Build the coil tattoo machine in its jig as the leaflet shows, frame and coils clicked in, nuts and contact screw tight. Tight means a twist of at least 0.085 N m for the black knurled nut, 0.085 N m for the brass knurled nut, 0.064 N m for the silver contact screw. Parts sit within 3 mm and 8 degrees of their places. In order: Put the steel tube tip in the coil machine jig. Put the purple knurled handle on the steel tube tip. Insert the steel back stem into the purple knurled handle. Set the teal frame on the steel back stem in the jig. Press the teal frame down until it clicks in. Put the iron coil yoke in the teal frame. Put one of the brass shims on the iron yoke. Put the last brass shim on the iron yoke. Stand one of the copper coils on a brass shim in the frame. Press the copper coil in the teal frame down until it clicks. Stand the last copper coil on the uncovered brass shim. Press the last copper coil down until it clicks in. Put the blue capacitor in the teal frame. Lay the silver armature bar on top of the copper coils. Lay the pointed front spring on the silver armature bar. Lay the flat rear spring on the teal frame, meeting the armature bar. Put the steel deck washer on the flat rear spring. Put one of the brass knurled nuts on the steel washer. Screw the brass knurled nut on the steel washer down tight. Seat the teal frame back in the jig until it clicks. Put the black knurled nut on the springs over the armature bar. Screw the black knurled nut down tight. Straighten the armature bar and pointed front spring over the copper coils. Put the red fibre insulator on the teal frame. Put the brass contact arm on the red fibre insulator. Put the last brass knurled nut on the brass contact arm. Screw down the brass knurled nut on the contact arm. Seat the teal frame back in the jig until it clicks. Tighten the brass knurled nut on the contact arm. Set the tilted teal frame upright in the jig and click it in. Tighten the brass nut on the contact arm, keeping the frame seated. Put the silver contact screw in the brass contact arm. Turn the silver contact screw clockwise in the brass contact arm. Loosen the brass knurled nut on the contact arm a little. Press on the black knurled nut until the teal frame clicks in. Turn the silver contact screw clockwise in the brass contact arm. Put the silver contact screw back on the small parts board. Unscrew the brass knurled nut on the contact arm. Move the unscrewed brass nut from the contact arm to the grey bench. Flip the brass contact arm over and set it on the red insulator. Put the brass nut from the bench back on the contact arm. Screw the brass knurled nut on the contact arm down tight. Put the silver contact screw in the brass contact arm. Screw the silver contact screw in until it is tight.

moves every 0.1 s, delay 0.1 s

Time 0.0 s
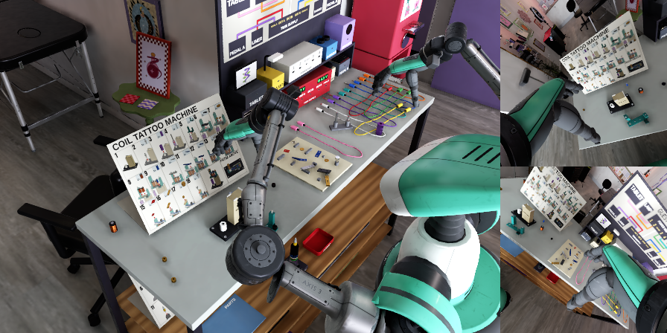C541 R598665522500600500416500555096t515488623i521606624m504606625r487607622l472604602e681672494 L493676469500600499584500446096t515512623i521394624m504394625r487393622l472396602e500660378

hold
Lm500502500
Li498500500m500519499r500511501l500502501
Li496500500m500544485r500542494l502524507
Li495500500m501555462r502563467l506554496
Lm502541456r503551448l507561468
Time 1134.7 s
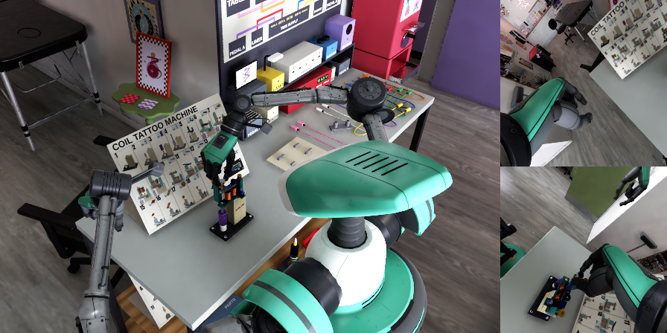C541 R477710484499600496434496425009t516530624i516563626m507545572r490541565l479540557e574658507 L421687422500600499562499421010t515471624i515436626m507456574r490460566l479461559e442675327

Rt487504500i511497500
Rt488507500i511494500
Rt494507500i505493500
Rt502508499i499492499
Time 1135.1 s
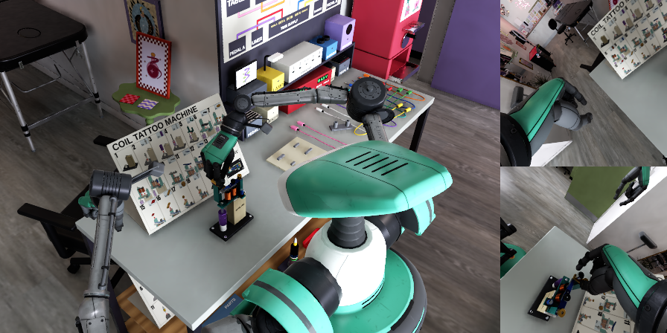C541 R477710484499600496434496425004t502534624i528560626m507545572r490541565l479540557e574658507 L421687423500600499562499421010t515471624i515436626m507456574r490460566l479461559e442675327

Rt507509499i495491498
Rt507509499i495492498
Rt507504500i497495499
Rt507504499i497496498
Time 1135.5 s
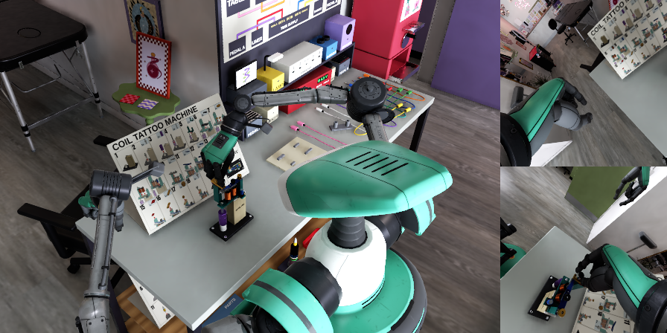C541 R477710484499600496434496425000t505538624i525555626m507545572r490541565l479540557e574658507 L421687422500600499562499421010t515471624i515436626m507456574r490460566l479461559e442675327

Rt508504499i497496498
Rt508504498i496495497
Rt508505498i496495497
Rt508506497i495494497
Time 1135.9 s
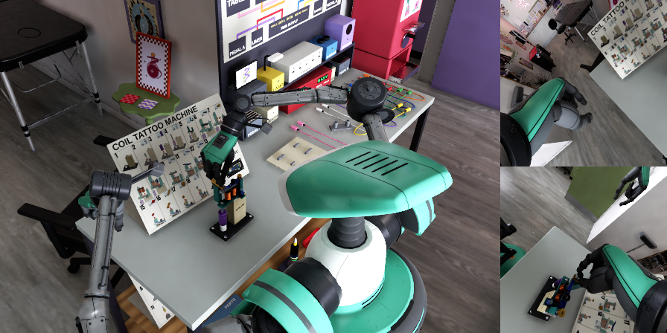C541 R477710484499600496434496425000t509536624i522557626m507545572r490541565l479540557e574658507 L421687422500600499562499421010t515471624i515436626m507456574r490460566l479461559e442675327

Rt508507498i496494498
hold
Ri499493498
Rt502497500i499503500
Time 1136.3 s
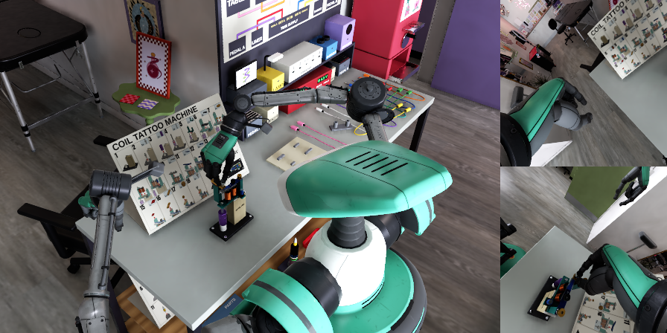C541 R477710484499600496434496425003t514534624i517558626m507545572r490541565l479540557e574658507 L421687423500600499562499421010t515471624i515436626m507456574r490460566l479461559e442675327

Rt502495500i499506500
Rt500495500i501505500
Rt494498500i505503500
R500500500t489502500i510498500
